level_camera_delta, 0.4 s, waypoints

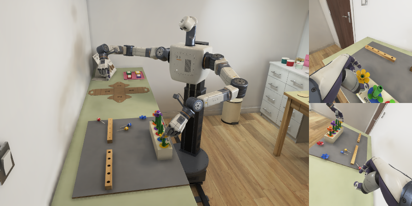R -341 530 1641, 20 98 -1, -4 0 -100, 17, tips 15 24 125, 15 70 125, 6 43 74, -10 40 66, -21 39 60. L 60 648 1047, -55 82 19, 36 2 93, 37, tips 16 -10 125, 14 -80 126, 7 -44 69, -10 -42 61, -21 -40 55. Base. Camera 806, 0 41 91, 100 -1 0

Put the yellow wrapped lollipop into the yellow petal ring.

R500500500500500500501t500500500i500500500m500500500r500500500l500500499 L486486500500498500498t499497500i501499500m499501505r500500503l500500504 B500500500
